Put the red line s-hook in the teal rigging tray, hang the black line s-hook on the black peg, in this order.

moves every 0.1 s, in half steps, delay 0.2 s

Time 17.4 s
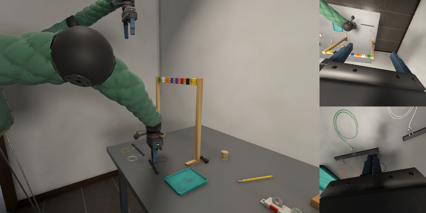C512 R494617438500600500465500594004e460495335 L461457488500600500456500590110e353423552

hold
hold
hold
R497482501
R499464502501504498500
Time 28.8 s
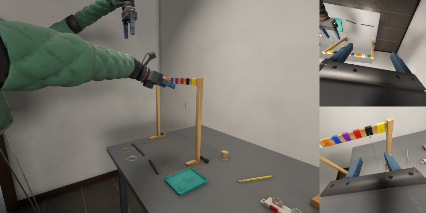C512 R513521439579540547551500414075e442497290 L461457488500600500456500590110e353423553

hold
hold
hold
hold
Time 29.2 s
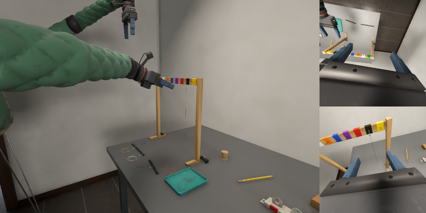C512 R511521437579540547551500414077e441497288 L461458488500600500456500590110e353423553

hold
hold
hold
hold
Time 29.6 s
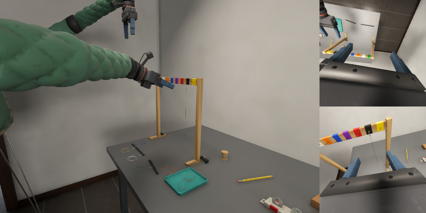C512 R511521437579540547551500414077e441497288 L461457488500600500456500590110e353423553

hold
hold
hold
hold
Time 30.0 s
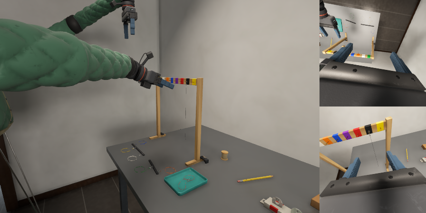C512 R511521437579540547551500414077e441497288 L461457488500600500456500590110e353423553

done
